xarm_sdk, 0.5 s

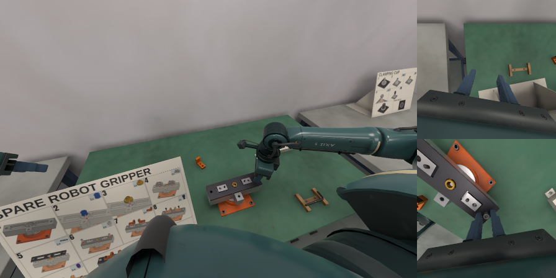R 333 -288 953, 0 0 -100, 83 -56 0, 19. L 467 376 1104, 47 -15 -87, -30 -95 1, 48. Base. Head -17 43. Camera 109 -24 1422, 70 -22 -68, -29 -96 0
right.set_servo_cartesian([333.1, -288.4, 953.2, -179.8, 0.0, 55.9])
right.set_gripper_position(147)
left.set_servo_cartesian([466.7, 375.7, 1103.9, 179.5, -29.5, -17.0])
left.set_gripper_position(368)
base.move(0.0, 0.0, 0.0)
head.move(-17.1, 42.9)

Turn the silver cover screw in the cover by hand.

right.set_servo_cartesian([332.9, -288.0, 953.3, -180.3, -0.1, 119.4])
left.set_servo_cartesian([466.8, 375.7, 1104.0, 179.5, -29.5, -17.0])
